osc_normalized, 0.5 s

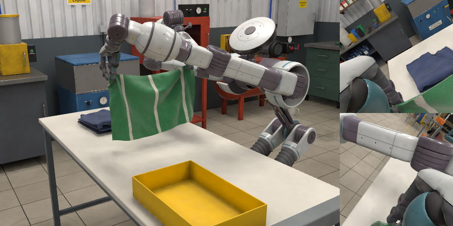R 523 -78 351, -1 -4 -100, 2 100 -4, 0, tips 21 42 155, 32 61 154, 5 60 154. L 940 -94 349, -1 -6 -100, -8 100 -6, 0, tips 21 -48 153, 32 -63 155, 6 -63 154. Base. Camera 1619 1398 658, -53 -80 -29, -83 55 -1

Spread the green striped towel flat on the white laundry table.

[0.005, 0.010, -0.001, 0.000, 0.000, 0.000, 1.00, 0.000, 0.000, 0.000, 0.000, 0.000, 0.000, 0.000, 0.000, 0.000, 0.000, 0.000, 0.000, 0.000, 0.000, 0.000, 1.00, 0.000, 0.000, 0.000, 0.000, 0.000, 0.000, 0.000, 0.000, 0.000, 0.000, 0.000, 0.000]
